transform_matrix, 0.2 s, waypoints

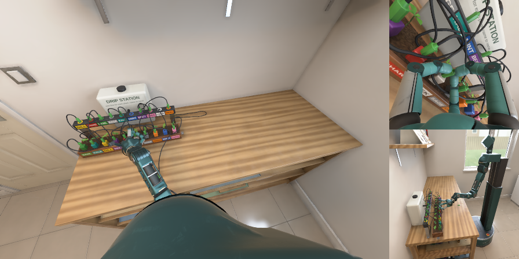R 648 211 111, 98 1 -19, 10 -87 48, 9, tips 0 -14 139, 10 6 133, -12 7 139. Base. Camera 103 -19 708, 62 -15 -77, -24 -97 0
matrix: 0.161 0.098 0.982 0.648 0.490 -0.872 0.006 0.211 0.857 0.480 -0.189 0.111; gripper: 0.009; thumb: 0.000 -0.014 0.139; index: 0.010 0.006 0.133; middle: -0.012 0.007 0.139
base: 0.000 0.000 0.000

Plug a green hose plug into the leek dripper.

matrix: 0.181 0.110 0.977 0.648 0.494 -0.869 0.007 0.211 0.850 0.481 -0.212 0.111; gripper: 0.000; thumb: 0.000 0.002 0.127; index: -0.003 -0.002 0.125; middle: 0.006 -0.003 0.122
